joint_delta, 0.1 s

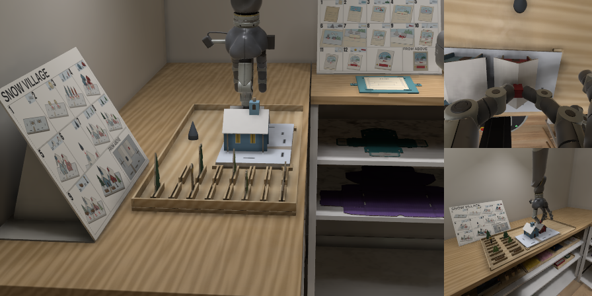R joints -22 44 -43 106 -131 -50 -112, 584 -127 116, 1 -9 -100, -6 -99 9, 7, tips 0 -16 175, 30 95 176, 0 15 178, -30 95 176. Torso joints 799. Base. Camera 524 1552 531, 7 -95 -31, -100 -7 -2

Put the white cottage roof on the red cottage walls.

R499499499499499498502502t500498500i500500500m500502500r500500500 B500500500
